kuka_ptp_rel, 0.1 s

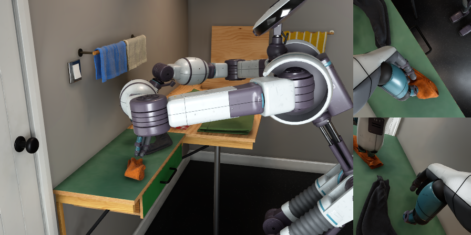R joints 102 54 -71 106 76 -59 6, 755 -165 902, 0 -1 -100, 71 70 -1, 61, tips 21 17 153, 30 99 154, 6 98 154. L joints 116 32 -92 101 81 -94 -21, 678 116 865, 1 71 -70, -1 70 71, 16, tips 21 -40 153, 30 -76 154, 6 -76 155. Torso joints 378. Base. Camera 110 1500 1491, 27 -91 -31, -96 -27 -2

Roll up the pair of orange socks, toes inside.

R: GRIP(61.1)
L: PTP_REL {A1 -0.30, A2 1.39, A3 1.18, A4 0.46, A5 1.19, A6 1.89, A7 -0.77}
L: GRIP(16.5)
